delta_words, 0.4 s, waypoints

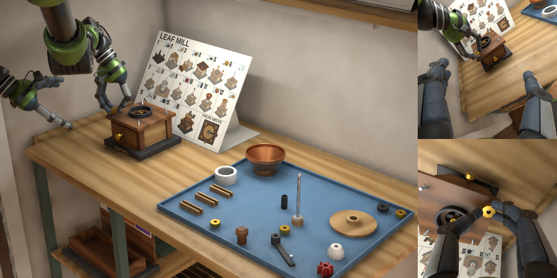R -302 753 1781, -3 100 3, -95 -4 30, 14, tips 0 -16 145, 12 15 146, -12 16 145. L -416 669 1622, 69 46 57, 29 54 -79, 126, tips 0 75 145, 12 -74 147, -12 -74 147. Base. Camera 880, -1 44 90, 100 3 0

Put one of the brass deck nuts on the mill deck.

R down 3 close 1t500499500i500501500m500501500 L right 0i500500500m500500500 B500500500
